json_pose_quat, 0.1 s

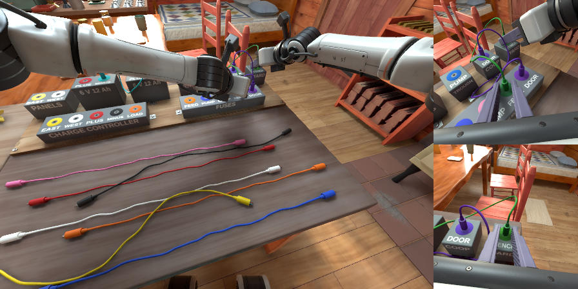R 825 -158 86, 81 24 -53, 28 -96 0, 25. L 672 -68 68, 75 -34 -56, -41 -91 0, 25. Base. Head 0 49. Camera 148 0 377, 66 0 -75, 0 -100 0
{"right": {"position": [0.825, -0.158, 0.086], "rotation": [0.069, -0.867, -0.121, -0.479], "gripper": 0.025}, "left": {"position": [0.672, -0.068, 0.068], "rotation": [0.096, 0.865, -0.185, 0.457], "gripper": 0.025}, "base": [0.000, 0.000, 0.000], "head": [0.002, 0.850]}

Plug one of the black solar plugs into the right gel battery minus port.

{"right": {"position": [0.823, -0.159, 0.091]}, "left": {"position": [0.670, -0.067, 0.075], "rotation": [0.096, 0.865, -0.186, 0.457]}}
